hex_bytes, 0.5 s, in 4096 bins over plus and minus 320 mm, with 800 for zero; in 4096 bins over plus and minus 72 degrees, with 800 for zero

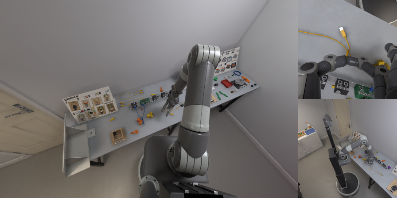R 220 898 508, 0 100 0, -73 0 -68, 0, tips 0 -12 159, 30 95 176, 0 7 161, -30 95 176. Base. Camera 1043, 0 83 56, 100 0 0

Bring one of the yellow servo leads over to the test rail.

6768DE9CF8037FD7D2FFA800800800800800800800800800800800800800800800
